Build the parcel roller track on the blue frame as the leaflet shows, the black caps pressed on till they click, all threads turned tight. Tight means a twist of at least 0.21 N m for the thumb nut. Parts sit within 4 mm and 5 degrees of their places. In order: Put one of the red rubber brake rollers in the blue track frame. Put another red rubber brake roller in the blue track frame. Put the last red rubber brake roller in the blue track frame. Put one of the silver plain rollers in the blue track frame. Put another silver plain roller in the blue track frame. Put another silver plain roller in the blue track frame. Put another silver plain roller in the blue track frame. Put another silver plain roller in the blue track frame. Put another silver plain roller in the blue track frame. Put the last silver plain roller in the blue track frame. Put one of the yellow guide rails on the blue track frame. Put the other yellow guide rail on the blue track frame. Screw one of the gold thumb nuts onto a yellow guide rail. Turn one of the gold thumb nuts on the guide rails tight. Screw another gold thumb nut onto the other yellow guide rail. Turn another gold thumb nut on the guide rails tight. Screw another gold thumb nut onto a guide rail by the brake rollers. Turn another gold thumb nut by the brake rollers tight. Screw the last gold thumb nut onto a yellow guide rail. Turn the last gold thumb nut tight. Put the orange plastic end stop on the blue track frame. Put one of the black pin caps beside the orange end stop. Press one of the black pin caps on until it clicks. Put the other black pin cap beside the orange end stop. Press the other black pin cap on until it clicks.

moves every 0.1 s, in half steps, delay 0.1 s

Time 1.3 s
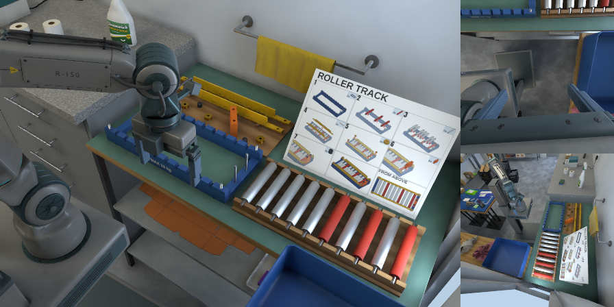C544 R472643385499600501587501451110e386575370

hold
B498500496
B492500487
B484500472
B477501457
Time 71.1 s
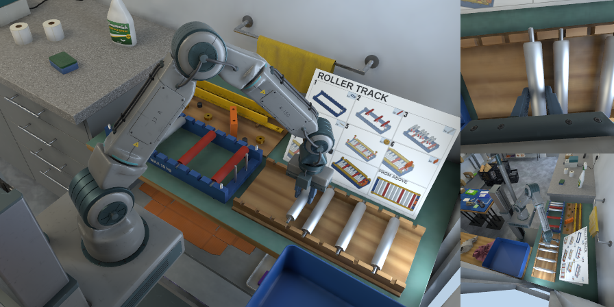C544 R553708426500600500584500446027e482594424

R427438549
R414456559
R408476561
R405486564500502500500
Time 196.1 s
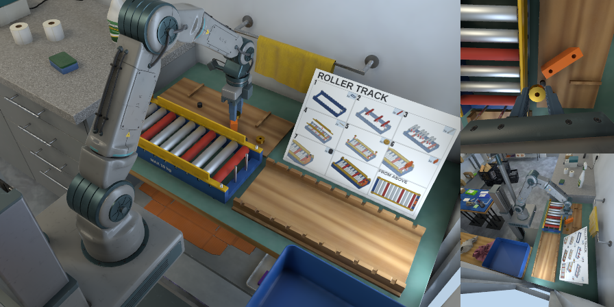C544 R508695491499600500537500593029e463589433

R560524421500404500500
R551532432500414500500
R532534460499442498500
R515530481499470498500
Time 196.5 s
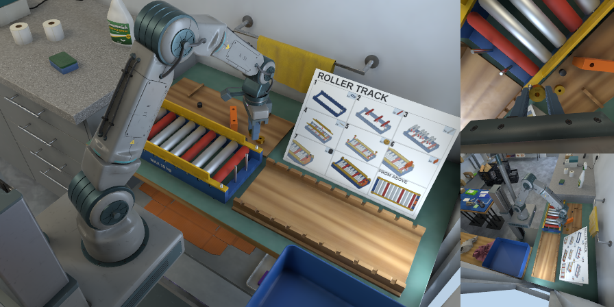C544 R521699475499600500470500596029e472589424

R504516495500488500500
R502506499
hold
hold
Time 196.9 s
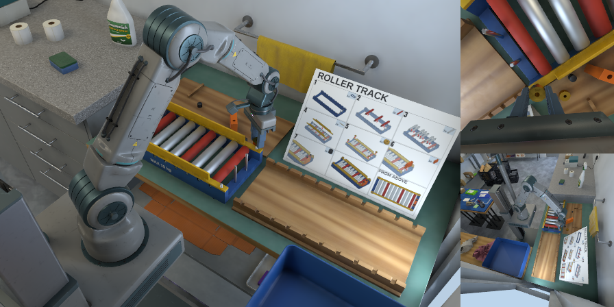C544 R523704472499600500457500590029e475590424

hold
hold
R500504500
R497508500
R497514500
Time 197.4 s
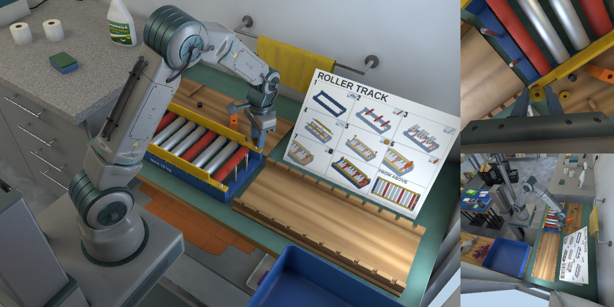C544 R523704473499600500457500590029e476590424

R500516500
R500512500
hold
hold
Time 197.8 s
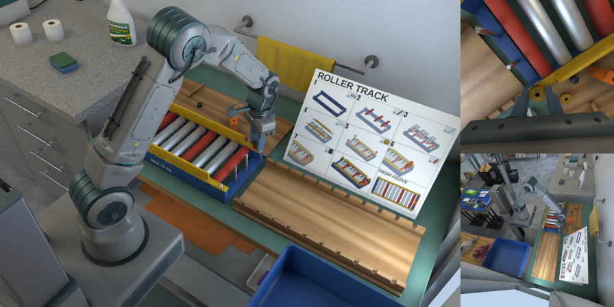C544 R523707473499600500457500590029e477591425

R500502500500548500500e487500515
R502502499500596500500
R502502499500618500500
R502502499500622500500
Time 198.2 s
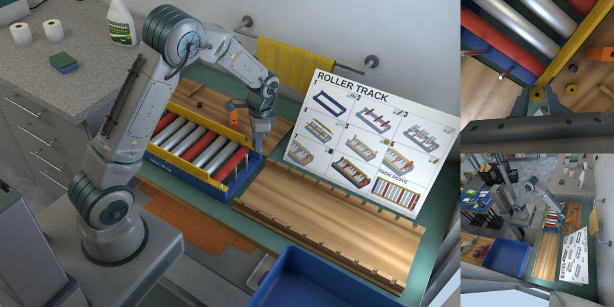C544 R523707473499600500509500600029e473591428

R502502499500622500500
R502502499500622500500
R502502499498622501500e475506532
R502502499498622501500
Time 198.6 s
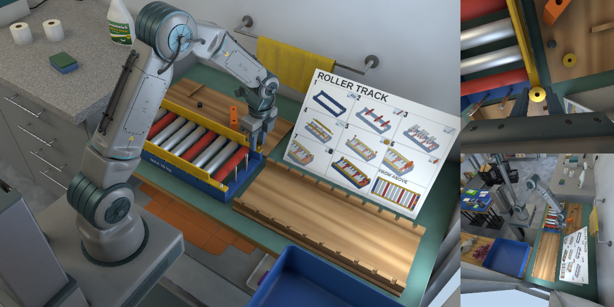C544 R523707473499600501582500557029e468592434

R502502499500622500500
R502502499500622500500
R503500498498620501500
R502500496498620501500e474510535
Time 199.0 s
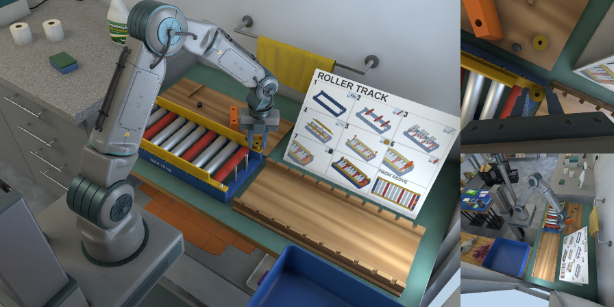C544 R523707473500600501596500473029e463593439

R500500497500620500500
R500500497500620500500
R500500497500620500500
R500500497498622501500
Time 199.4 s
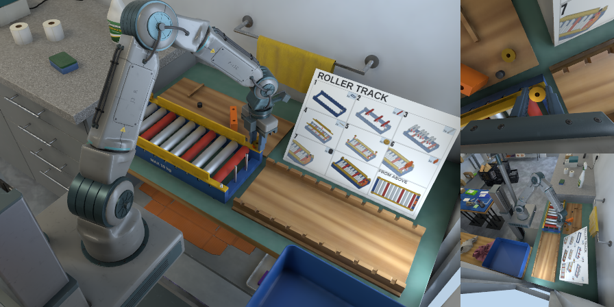C544 R523707473500600501552501415029e459595444

R500500497498622501500e472522539
R500502497500620500500
R500502497500620500500
R500502497500620500500
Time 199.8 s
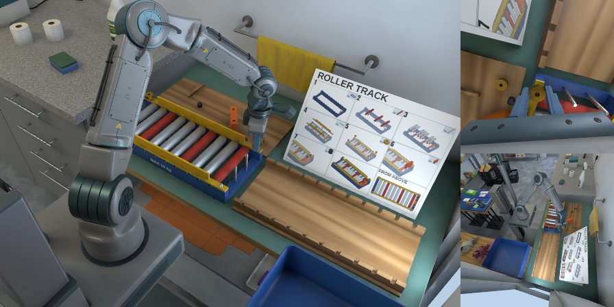C544 R523707473500600501458501409029e452600453

R500502497500620500500e471532541
R499502498500620500500
R499502498498622501500
R499502498498622501500
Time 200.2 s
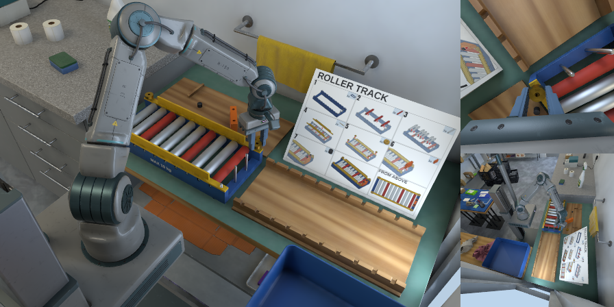C544 R523707473500600501404500474029e447606461

R500502497497620500500
R500502497499620498500e477542536
R502502499500620500500
R500502500500620500500
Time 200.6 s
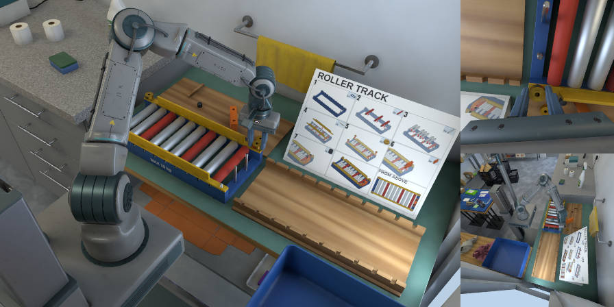C544 R523707473500600501417500556029e442614467

R502502499500620500500e483544531
R502502499500616500500
R502502499498588501500
R502502499498556501511
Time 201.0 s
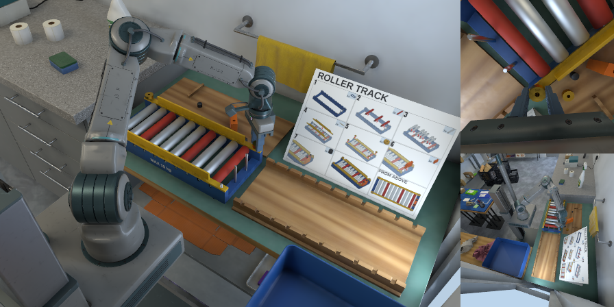C544 R523707473500600501481499598029e439621473

R502502499500526500500
R500502500500508500500
hold
hold
R500500500500500500500
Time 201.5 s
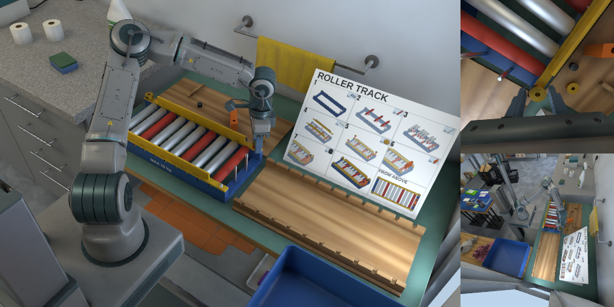C544 R523707473500600501493499600040e439622473

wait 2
R500498500500450500500
R500498500500400500500e509470483
R502498499500378500500
R500500500500376500500
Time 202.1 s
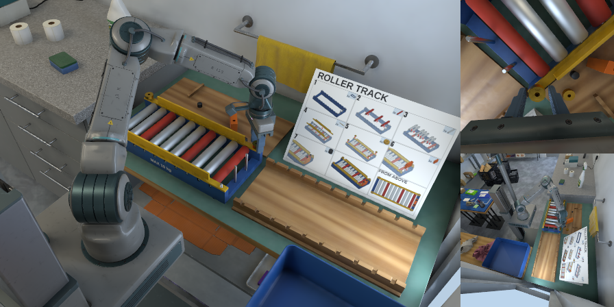C544 R523707473499600500450499587040e441617470

R500500500500376500500
R499498498500376500500e515462471
R499500498500376500500
R499500498500376500500
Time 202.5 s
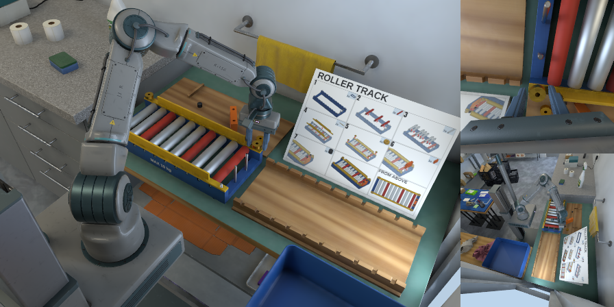C544 R523707473500600500401500515040e445609464

R502500499500376500500
R502498499500376500500e523468464
R500500500500376500500
R500500500500376500500
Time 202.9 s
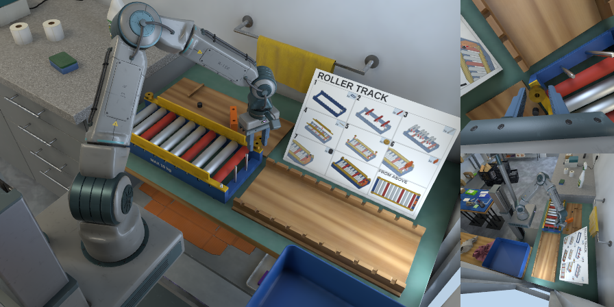C544 R523707473501600500426500432040e450602456

R500500500500376500500
R500498500500376500500e526478465
R500498500500376500500
R500500500500376500500
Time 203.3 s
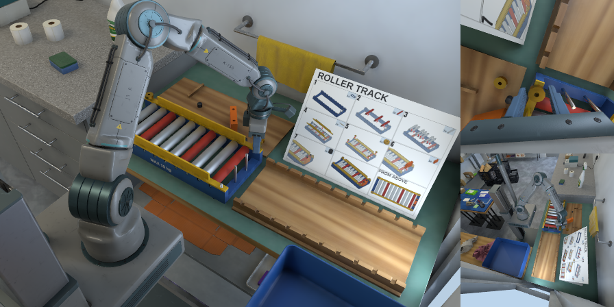C544 R523707473501600500496500400040e454598450

R502500499500378500500
R500500500500378500500
R500500500498376501500e525490473
R500500500500376500500
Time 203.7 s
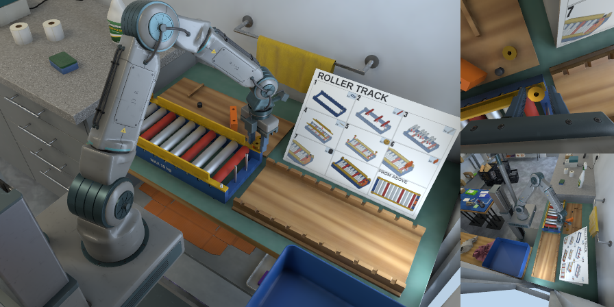C544 R523707473500600501575500434040e461594443

R500500500500376500500
R500500500500376500500
R501500502500376500500
R500500500500376500500e520496477
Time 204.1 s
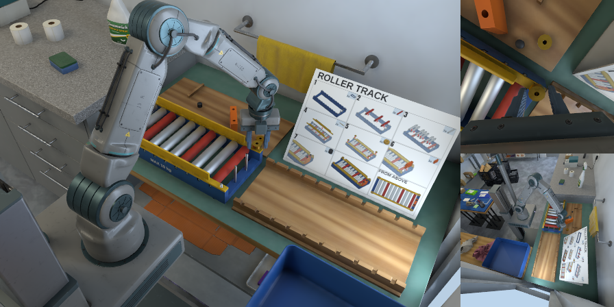C544 R523707473500600500596500528040e468592435

R500498500500376500500
R498500501500376500500
R500500500500378500500
R500500500500378500500
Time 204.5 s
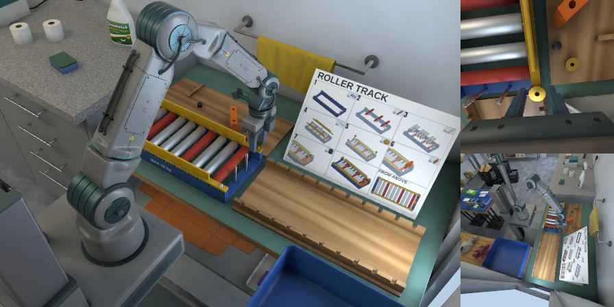C544 R523707473499600500548500588040e471592431

R498500501500376500500
R500500500500380500500
R499500498500410500500
R499500498500444500460
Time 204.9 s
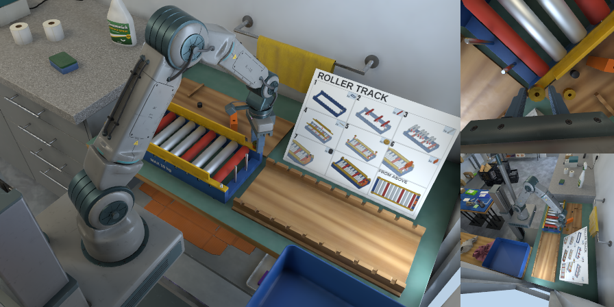C544 R523707473500600499455501589040e477592425

R498500501501474502500e512502486
hold
hold
hold
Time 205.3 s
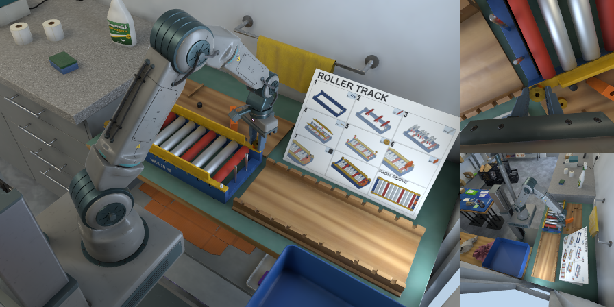C544 R523707473499600499440500580027e479592423

hold
R500500500500550500500
R500500500500600500500
R502500499500622500500
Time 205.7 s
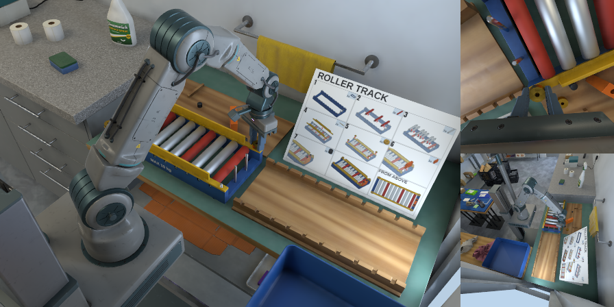C544 R523707473499600499460500592027e477592425

R502500499500624500500
R502500499500624500500
R502500499499624498500
R502500499499624498500
